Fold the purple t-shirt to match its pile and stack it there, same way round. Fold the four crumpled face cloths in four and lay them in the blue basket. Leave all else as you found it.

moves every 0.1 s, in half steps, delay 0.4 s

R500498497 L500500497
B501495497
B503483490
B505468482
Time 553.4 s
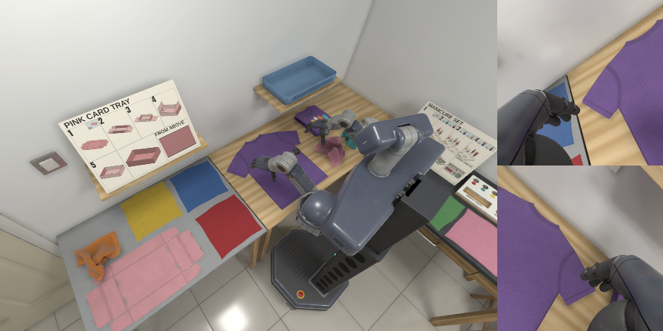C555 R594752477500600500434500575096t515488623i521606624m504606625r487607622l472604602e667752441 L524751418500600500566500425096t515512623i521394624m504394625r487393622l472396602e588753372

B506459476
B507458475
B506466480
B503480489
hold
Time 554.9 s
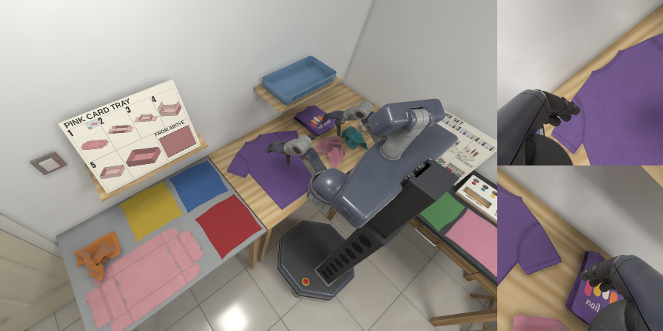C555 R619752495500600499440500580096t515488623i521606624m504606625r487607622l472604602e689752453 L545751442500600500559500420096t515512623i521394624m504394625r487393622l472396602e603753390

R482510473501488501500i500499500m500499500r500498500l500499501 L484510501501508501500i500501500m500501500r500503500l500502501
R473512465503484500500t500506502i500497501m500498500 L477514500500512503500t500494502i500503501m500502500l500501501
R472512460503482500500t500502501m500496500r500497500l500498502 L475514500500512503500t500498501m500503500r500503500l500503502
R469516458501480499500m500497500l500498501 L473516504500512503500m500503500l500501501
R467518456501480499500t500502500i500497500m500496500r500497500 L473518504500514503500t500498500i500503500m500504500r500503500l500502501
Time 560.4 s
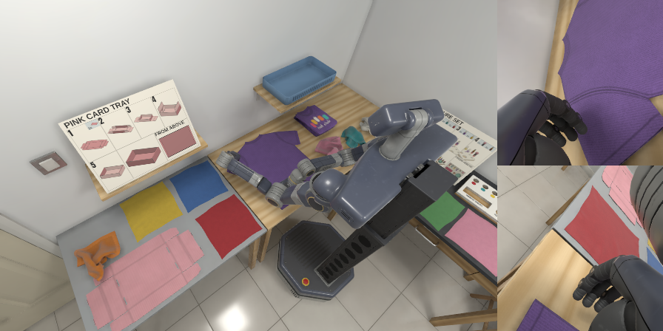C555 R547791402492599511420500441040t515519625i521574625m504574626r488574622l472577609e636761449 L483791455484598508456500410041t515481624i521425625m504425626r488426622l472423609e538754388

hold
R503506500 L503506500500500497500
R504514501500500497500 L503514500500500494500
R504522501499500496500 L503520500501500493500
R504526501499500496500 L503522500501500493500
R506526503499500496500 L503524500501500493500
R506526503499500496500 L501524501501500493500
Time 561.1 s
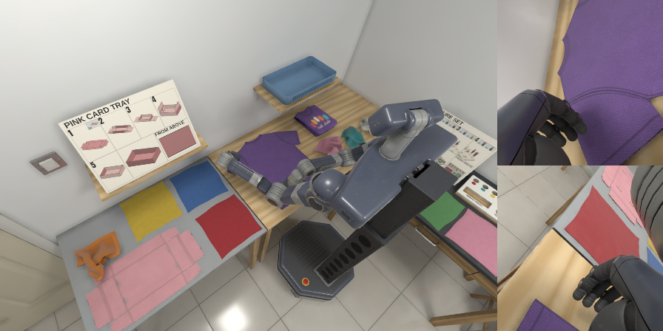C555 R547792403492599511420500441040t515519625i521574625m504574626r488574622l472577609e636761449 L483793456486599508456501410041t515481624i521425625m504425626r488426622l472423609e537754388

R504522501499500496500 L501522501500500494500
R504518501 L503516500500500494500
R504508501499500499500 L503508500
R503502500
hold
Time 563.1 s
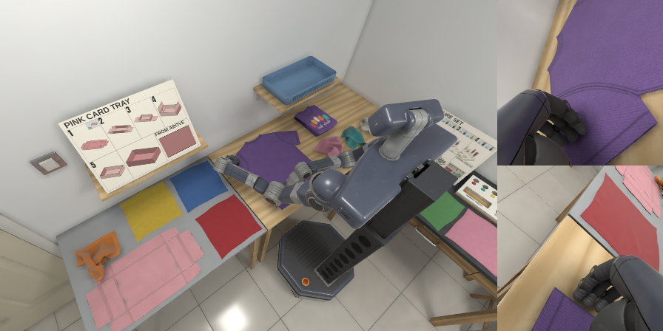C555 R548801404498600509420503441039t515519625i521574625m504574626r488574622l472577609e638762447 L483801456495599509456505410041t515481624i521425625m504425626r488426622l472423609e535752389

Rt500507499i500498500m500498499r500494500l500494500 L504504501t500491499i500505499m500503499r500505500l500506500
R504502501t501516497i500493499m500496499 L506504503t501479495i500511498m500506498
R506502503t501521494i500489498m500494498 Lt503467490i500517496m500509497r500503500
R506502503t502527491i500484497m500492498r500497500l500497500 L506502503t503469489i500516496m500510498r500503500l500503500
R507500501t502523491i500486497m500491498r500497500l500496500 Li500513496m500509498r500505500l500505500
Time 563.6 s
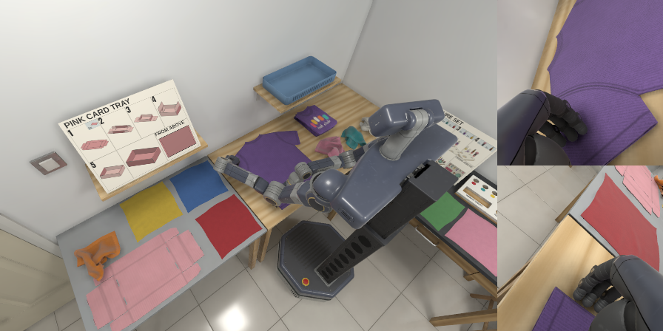C555 R548801404497600509420503441038t515521625i521574625m504573625r488572622l472574609e639762447 L483801456494599508456505410040t515481624i521426625m504426625r488428622l472426609e535752389

Rt502515494i500489497m500492499r500496500l500496500 L504498501t501491497i499509498m500507499r500506500l500506500
R504498501t501505499i500494499r500495500l500495500 L504498504t501495499i499509498m500504500r500506500l501506500
R504498501t500502500i500493498m500497500r500495500l500495500 Lt500496500r500505500l501505500
R506500503t500501500m500497500r500495500l500495500 L503500503t500497500i500509498m500502501r500505500l500504500
Rt500501501i499494499r500496500l500496500 L503500503t500498500i500508498l500504500
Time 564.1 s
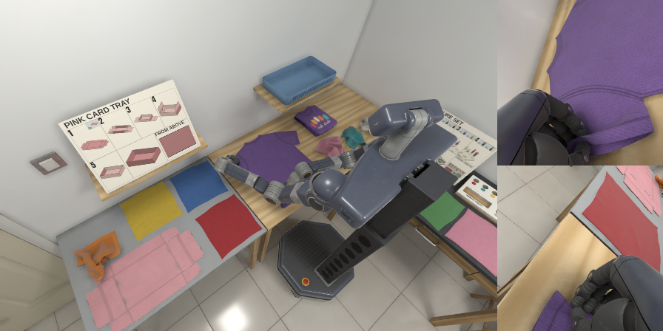C555 R549802404498600509420503441000t517550616i521561623m504562623r488566622l472568609e640763447 L484802457495599509456505410000t517452617i521439623m504439622r488435622l472433609e535752389

R504498501t500503500i499495499m500498500 L504500504t501495499i500510498m500503500r500503500
R504498501t501504499i500494499m500498500r500497500l500498500 Lm500503499r500502500l500503500
R504500501t502508497i500492497m500497500l500497500 L504500501t501491497i499511497m500504499r500502500
R504500501i500491497m500497500r500497500 L504500501t501488495i499513496m500505499r500503500l500502500
R506498503t502511495i499490496m500496499 L504500504t501485492i499515494m500506498l500502500
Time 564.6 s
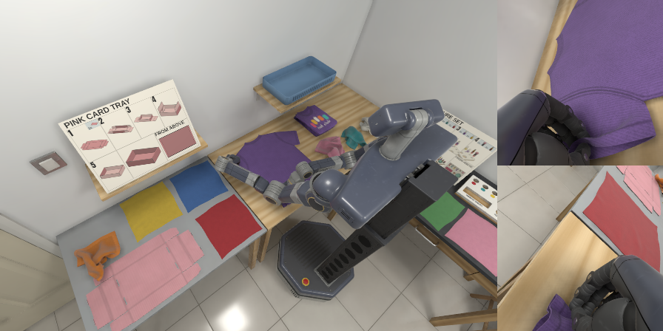C555 R550801405497600509420503441000t516549618i520558624m504558623r488559622l472561609e641763447 L485801458495599509456506410000t517454619i521440625m504441624r488442622l472440609e535752390

Rt502513493i499488495m500495498r500498500l501498500 Lt502482491i500517493m500507497l500502500
R504500501t503514492i499487495m500495498 L503502503t502481490i500518493r500502500l500502500
R504500501t504515492i499486494r500498500 L503500503t502480490m500507498
R504500501i499485494l500499500 L504500501i498519493m501506498
R504500501m500496499 L504502501t502480490m501506498r500501500l500501500
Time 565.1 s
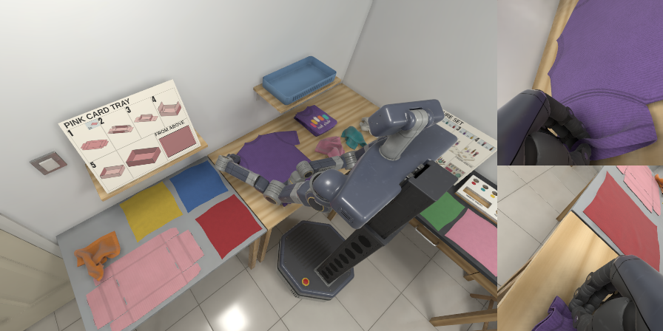C555 R551801406498600509420503441000t515552618i521557624m504554623r488556622l472558609e642763446 L485801459495599509456506410000t517453620i521440625m504444624r488445622l472443609e535752390

Rt504515492i500484494m500495499l500499500 Lt502479489i497520492m501506497r500502500l500502500
Rr500499500l500499500 Lm500507497
Rt504516492m501495498l500498500 Ll500502500
Ri498484494m501495498r500498500
Rt503516491i497484493 L503502497r500501500
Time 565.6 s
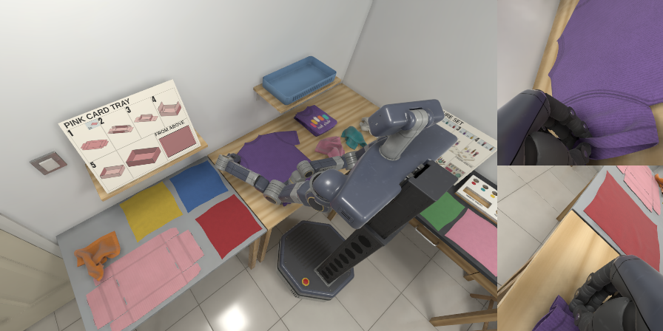C555 R551802406498600509420503441000t515552618i521557624m504553623r488554622l473556609e643763446 L485801460495599509456506410000t517452620i523441626m504446624r488447622l472445609e535752390

Rt503516491m500494498l500499500 Li495520492m501507497
Rt503517490i497483493r500498500l500499500
Lt503479489
Rl500499500 Lt504479488i500521491
Rt504517490m501494497l500499500 Ll500501500
Ri496484493l500499500 Lt504478488i499522491m501508496r500501500
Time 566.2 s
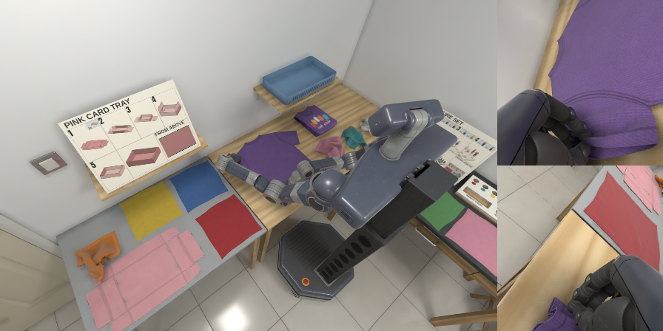C555 R551801406498600509420503441000t515553618i522556625m504552624r488552622l472554609e643763446 L485801460495599509456506410000t515451620i520441626m504446624r488449622l472447609e536752390

Rt504517490 Li494519492
hold
Li498521491
hold
R501494499t503512494i497486494m500496498r500501500l500501500 Lm501509496
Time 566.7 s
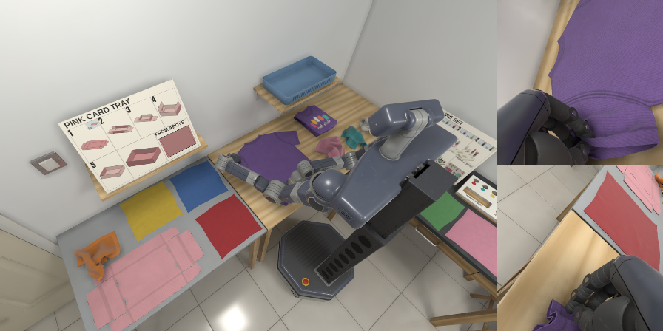C555 R551801406498600509420503441000t515554618i523554625m504551624r488550622l472552609e643763446 L485801460495599509456506410000t515450620i522442626m504446624r488450622l472448609e536752390

R500488497t501498501i498494498m500501500r499504500l500504500 Li492518492l501501500
R499482496t500484505i499503500m500507501r500507500l500507500 Lr500501500
R500482497t501484505i500502500m500506501 Li493519492
R500482497t500480505i500506500m500509502r500508500l500508500 Li499522491
R499482499t500490502i500503500m500504501r500504500l500504500
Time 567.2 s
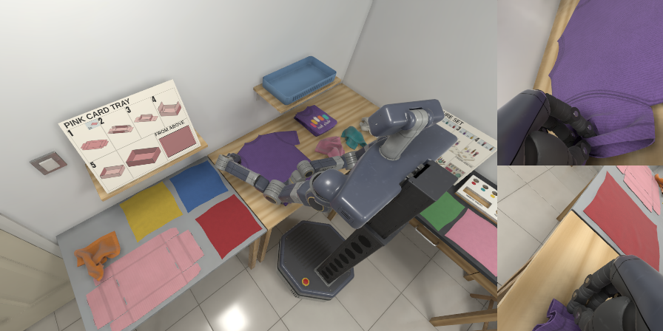C555 R551800406498600509420503441000t515552619i521556625m504552624r488553622l472555609e642763446 L485801460495599509456506410000t516449620i523443626m504447624r488450622l472448609e535752390

R501488501t500491501i500506500m500507501r500507500l500507500
R506494503499500501500t500497500i500502500m500502500r500503500l500503500 Lt504479488
R507498504496500501500t500493500i500506500m500507500r500507500l500507500
R508498506t500498500i500502500m500502500r500502500l500502500
R508498506497500503500t500493500i500506500m500507500r500506500l500506500
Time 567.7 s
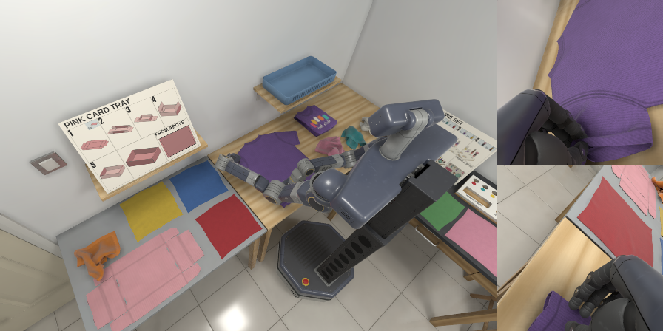C555 R551796406497600509420503441013t515533624i521561625m504561625r488561622l472563609e640762448 L485801460495599509456506410000t515450620i518441626m503447624r488451622l473449609e536752390

R508498506497500503500t500498500i500502500m500502500r500502500l500502500e514502500
R510498504t500493500i500507500m500506500r500507500l500507500
R508498506497500500500t500498500i500502500m500502500r500502500l500502500
R508498506496500501500t500493500i500507500m500506500r500506500l500506500
R508498506t500498500i500502500m500502500r500502500l500502500
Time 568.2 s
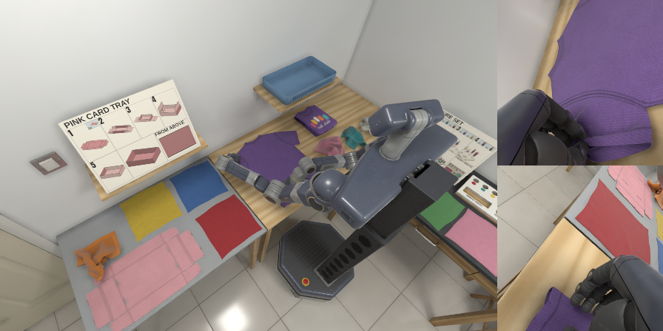C555 R553795407496600506420500440027t515526624i521568625m504568625r488569622l472571609e644763447 L485801460495599509456506410000t515450620i518441626m503447624r488451622l473449609e536752390

R508498506497500503500t500493500i500507500m500507500r500506500l500507500
R507498504
R506498503497500500500
hold
hold
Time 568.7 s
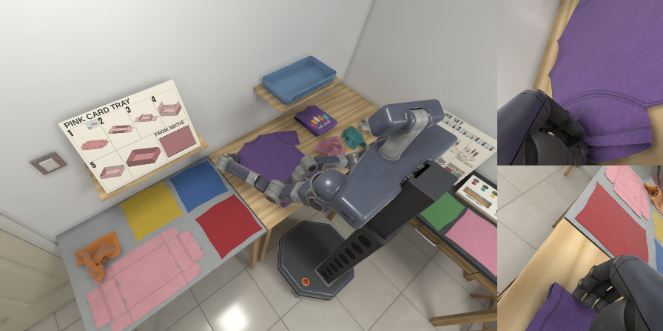C555 R555795409494600503420497441042t515519624i521575625m504575625r488576622l472578609e648765445 L485801460495599509456506410000t515450620i518441626m503447624r488451622l473449609e536752390

R501500499
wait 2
R493504493
R484510487
R480512486497500500500
R482512487
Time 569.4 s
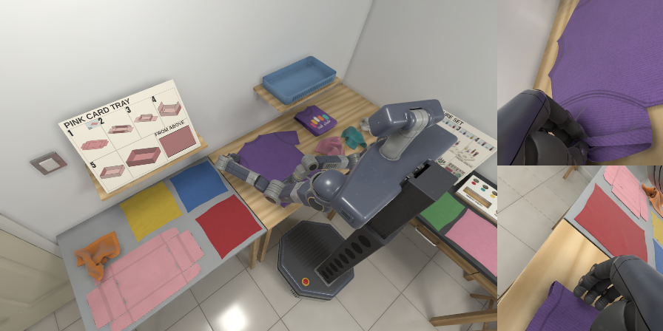C555 R555795409494600502420496441047t515516624i521578625m504578625r488578622l472580609e649765445 L485801460495599509456506410000t515450620i518441626m503447624r488451622l473449609e536752390

R489512492
R496512496
R501510499
R501510499
R501512499
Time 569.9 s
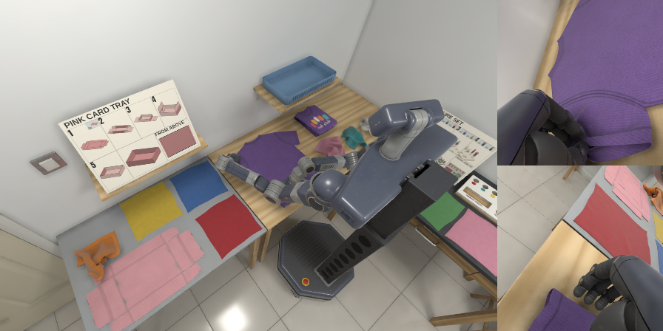C555 R551798406495600501420496440047t515516624i521578625m504578625r488578622l472581609e644764446 L485801460495599509456506410000t515450620i518441626m503447624r488451622l473449609e536752390

R501512499
hold
Rt501501500r500498500l501497500
R503504500t501506500i499498500m500498500r500495500l501494500
Rt501504501i500497500m500496500r500497500l500496500
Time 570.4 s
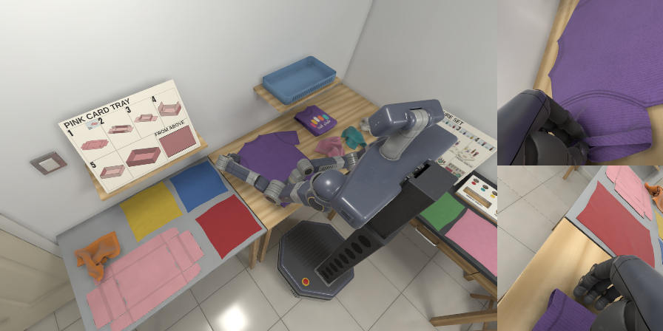C555 R550801405494600501420496441047t514516624i521578625m504578625r488578622l472581609e645764445 L485801460495599509456506410000t515450620i518441626m503447624r488451622l473449609e536752390

R503504500t501506500i500497500m500498500r500497500l500497500
R504506501t501516498i500492499m500496499r500497500l500498500
Rt501502500i500499500m500499500l500497500
R503506500t501512498i500494499m500495499r500496500l500496500
R503504500t503521494i499488498m501491499r500496500l500495500
